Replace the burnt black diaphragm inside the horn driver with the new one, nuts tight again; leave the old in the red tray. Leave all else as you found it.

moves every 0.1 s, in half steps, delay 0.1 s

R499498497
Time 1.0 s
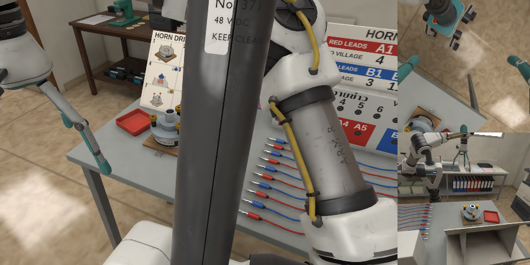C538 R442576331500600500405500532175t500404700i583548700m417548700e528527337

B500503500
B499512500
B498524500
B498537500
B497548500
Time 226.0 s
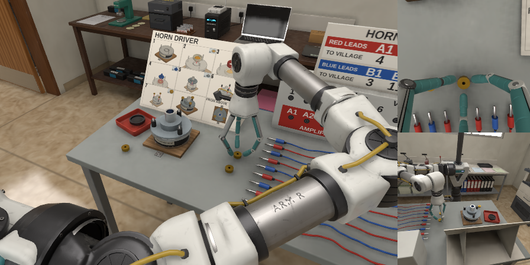C538 R533635400500600500588500548033t500477700i520511700m480511699e568569318

R497520498
R497520498
R497514498
hold
hold
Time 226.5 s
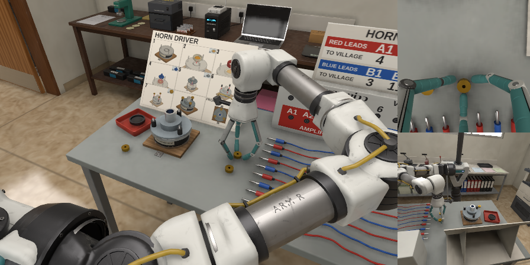C538 R533639400500600500588500548033t500477700i520511700m480511699e568570318

hold
Rt500503500i497499500m502499500
Rt500506500i495497500m504498500
Rm504498500
Rt500506500i495497500m504498500
Rm504498500
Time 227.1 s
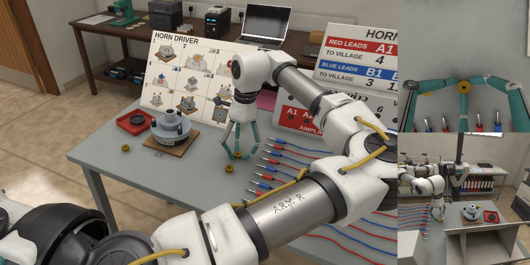C538 R533639400500600500588500548023t500483700i515509700m483509699e568570318

Rt500501500i499500500m501500500
Rt500507497i492495496m508495497
R498498499t500513495i484490493m515491494
Rt500515494i481489492m518489492
Rt500511496i485491494m515491494
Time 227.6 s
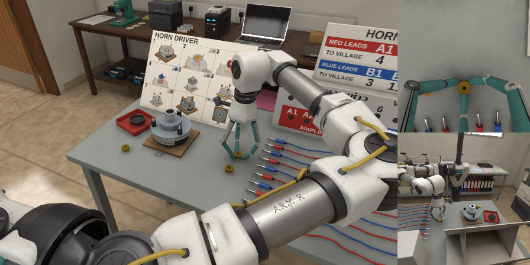C538 R533639400500600500588500548019t500486699i514508699m485509699e568570318

R498494499t500510497i485492495
R498476499
R496452500
R491420504
R481398509e483458518
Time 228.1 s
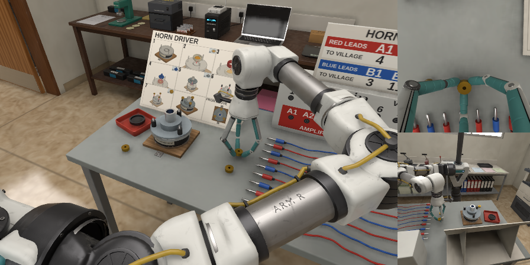C538 R533633401500600501588500548019t500486699i514508699m485509699e568568318

R464386521
R447384534498500499500
R431398545
R422418554
R419440554
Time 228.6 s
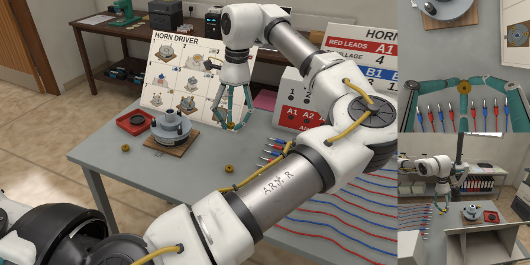C538 R522611408500600500588500548019t500486699i514508699m485509699e559557330

R416454555
R419468555e442476568
R418476556e441480561
R418482556i484493494e438484561
R419488555e437492563
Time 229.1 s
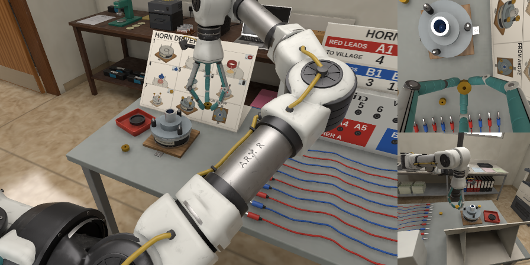C538 R505604420500600499588500548019t500486699i513508699m485509699e546551344

R418494556e434494561
R417502554
R421518551
R430536547
R452550534
